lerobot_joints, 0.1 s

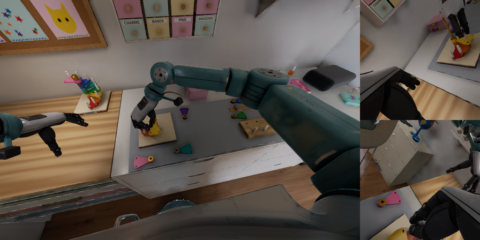R joints 84 14 -84 84 101 -64 -46, 435 52 134, 5 -1 -100, -34 94 -3, 3, tips 16 36 124, 24 50 126, 6 58 126. L joints 66 84 -64 130 71 -55 25, 416 304 171, 0 0 -100, -91 42 0, 96, tips 15 12 123, 21 -106 124, 4 -106 125. Torso joints 338. Base. Head -12 52. Camera 131 -16 537, 60 -13 -79, -21 -98 0
{"right_j1.pos": 83.9, "right_j2.pos": 14.5, "right_j3.pos": -83.8, "right_j4.pos": 84.3, "right_j5.pos": 101.3, "right_j6.pos": -64.5, "right_j7.pos": -46.4, "right_grip.pos": 3, "right_thumb_x.pos": 15.5, "right_thumb_y.pos": 36.0, "right_thumb_z.pos": 124.3, "right_index_x.pos": 23.5, "right_index_y.pos": 50.4, "right_index_z.pos": 125.7, "right_middle_x.pos": 6.4, "right_middle_y.pos": 57.5, "right_middle_z.pos": 125.6, "left_j1.pos": 66.5, "left_j2.pos": 84.3, "left_j3.pos": -63.8, "left_j4.pos": 130.2, "left_j5.pos": 71.0, "left_j6.pos": -55.4, "left_j7.pos": 25.1, "left_grip.pos": 100, "left_thumb_x.pos": 15.2, "left_thumb_y.pos": 12.0, "left_thumb_z.pos": 123.1, "left_index_x.pos": 21.2, "left_index_y.pos": -105.7, "left_index_z.pos": 124.2, "left_middle_x.pos": 4.1, "left_middle_y.pos": -106.2, "left_middle_z.pos": 125.3, "t1.pos": 338.1, "forward.pos": 0.0, "left.pos": 0.0, "turn_left.pos": 0.0, "pan.pos": -12.0, "tilt.pos": 51.9}

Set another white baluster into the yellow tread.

{"right_j1.pos": 83.3, "right_j2.pos": 14.9, "right_j3.pos": -83.5, "right_j4.pos": 84.4, "right_j5.pos": 101.5, "right_j6.pos": -64.0, "right_j7.pos": -47.1, "right_grip.pos": 0, "right_thumb_x.pos": 15.2, "right_thumb_y.pos": 39.3, "right_thumb_z.pos": 123.3, "right_index_x.pos": 23.8, "right_index_y.pos": 53.3, "right_index_z.pos": 125.8, "right_middle_x.pos": 6.4, "right_middle_y.pos": 55.3, "right_middle_z.pos": 124.7, "left_j1.pos": 66.5, "left_j2.pos": 84.3, "left_j3.pos": -63.8, "left_j4.pos": 130.2, "left_j5.pos": 71.0, "left_j6.pos": -55.4, "left_j7.pos": 25.2, "left_grip.pos": 100, "left_thumb_x.pos": 15.2, "left_thumb_y.pos": 12.0, "left_thumb_z.pos": 123.1, "left_index_x.pos": 21.2, "left_index_y.pos": -105.7, "left_index_z.pos": 124.2, "left_middle_x.pos": 4.1, "left_middle_y.pos": -106.2, "left_middle_z.pos": 125.3, "t1.pos": 338.1, "forward.pos": 0.1, "left.pos": 0.1, "turn_left.pos": 0.0, "pan.pos": -11.9, "tilt.pos": 51.9}
